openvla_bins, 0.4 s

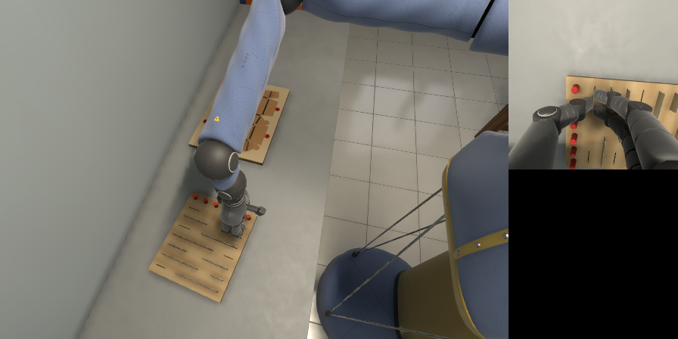R -48 164 889, 3 50 86, -36 81 -46, 0, tips 0 -10 176, 15 9 177, -15 10 178. Base. Camera 904, -4 -50 -86

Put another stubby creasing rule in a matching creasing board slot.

134 84 135 127 109 99 1 128 128 128 128 128 128 128 128 128 128 128 128
